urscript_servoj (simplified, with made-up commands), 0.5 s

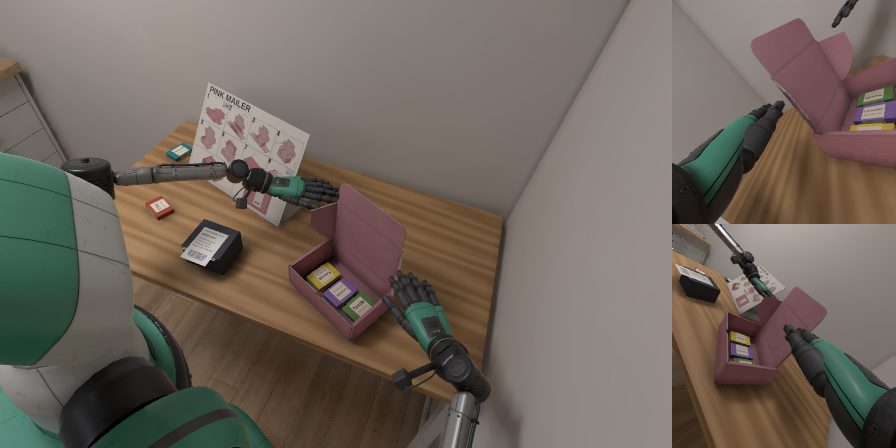R joints 30 63 -32 99 113 -48 -54, 496 -213 169, 19 36 -91, 47 78 41, 30, tips 55 104 74, 27 143 97, 5 154 102, -18 145 97, -40 123 85. L joints 52 56 -64 83 123 -26 -60, 590 200 121, 33 -35 -88, -61 63 -47, 30, tips 55 -104 75, 27 -143 97, 4 -153 102, -18 -145 97, -40 -122 86. Torso joints 356. Base. Camera 73 -373 937, 50 45 -74, 71 -70 6
right: servoj([0.5235, 1.0978, -0.5660, 1.7315, 1.9670, -0.8371, -0.9465])
right: rq_move(176)
right: set_thumb([0.055, 0.104, 0.074])
right: set_index([0.027, 0.143, 0.097])
right: set_middle([0.005, 0.154, 0.102])
right: set_ring([-0.018, 0.145, 0.097])
right: set_little([-0.040, 0.123, 0.085])
left: servoj([0.9133, 0.9824, -1.1224, 1.4539, 2.1536, -0.4468, -1.0447])
left: rq_move(176)
left: set_thumb([0.055, -0.104, 0.075])
left: set_index([0.027, -0.143, 0.097])
left: set_middle([0.004, -0.153, 0.102])
left: set_ring([-0.018, -0.145, 0.097])
left: set_little([-0.040, -0.122, 0.086])
set_torso([0.356])
set_base([0.000, 0.000, 0.0000])

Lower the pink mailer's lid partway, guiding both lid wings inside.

right: servoj([0.6220, 0.8753, -0.6974, 1.5168, 1.7270, -0.5817, -0.7914])
right: set_thumb([0.056, 0.103, 0.075])
right: set_middle([0.004, 0.154, 0.102])
right: set_ring([-0.018, 0.145, 0.098])
left: servoj([0.9201, 0.9791, -1.1355, 1.4638, 2.1396, -0.4322, -1.0262])
left: rq_move(178)
left: set_thumb([0.055, -0.104, 0.074])
left: set_index([0.027, -0.143, 0.098])
set_base([0.000, 0.000, -0.0003])
